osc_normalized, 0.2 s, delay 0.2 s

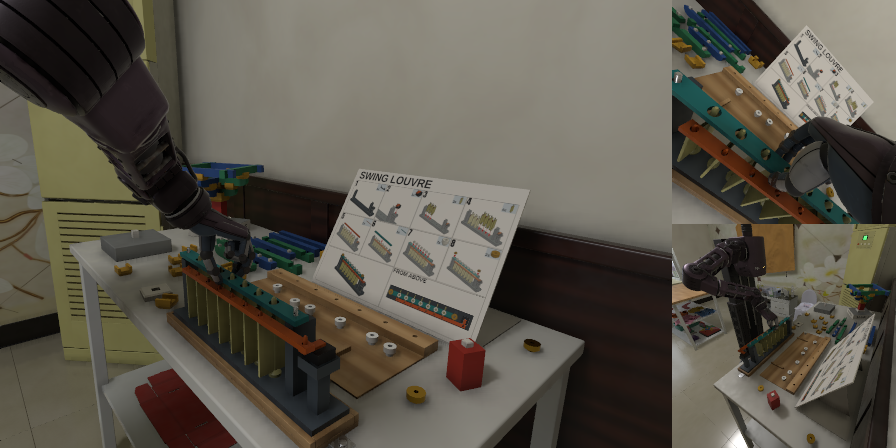R 392 -239 916, 6 -2 -100, 100 -2 6, 17, tips 12 23 105, 19 53 106, 5 53 105, -8 36 47, -19 35 42. Base. Camera 107 -790 1143, 66 71 -23, 74 -68 2

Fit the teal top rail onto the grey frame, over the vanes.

[0.000, 0.000, 0.000, 0.000, 0.000, 0.000, 0.54, -0.009, -0.082, 0.022, 0.001, 0.049, 0.010, 0.001, 0.042, 0.011, 0.000, 0.000, 0.000, 0.000, 0.000, 0.000, 0.000, 0.000, 0.000]
